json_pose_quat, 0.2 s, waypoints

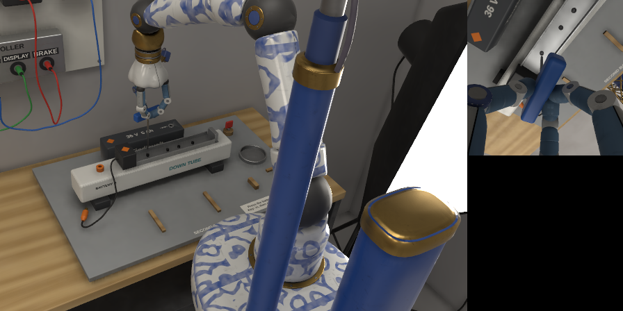R 530 108 1065, -1 -2 -100, -99 -17 2, 9, tips 0 -18 145, 6 8 142, -3 8 141. Base. Camera -475 548 1797, 65 -46 -61, -50 -86 11
{"arm": {"position": [0.530, 0.108, 1.065], "rotation": [0.013, 0.763, -0.646, 0.001], "gripper": 0.009, "thumb": [0.000, -0.018, 0.145], "index": [0.006, 0.008, 0.142], "middle": [-0.003, 0.008, 0.141]}, "base": [0.000, 0.000, 0.000]}

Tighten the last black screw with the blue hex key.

{"arm": {"position": [0.530, 0.109, 1.053], "rotation": [0.015, 0.760, -0.649, 0.002], "gripper": 0.035, "thumb": [0.000, 0.018, 0.119], "index": [-0.026, -0.015, 0.105], "middle": [0.026, -0.015, 0.107]}}
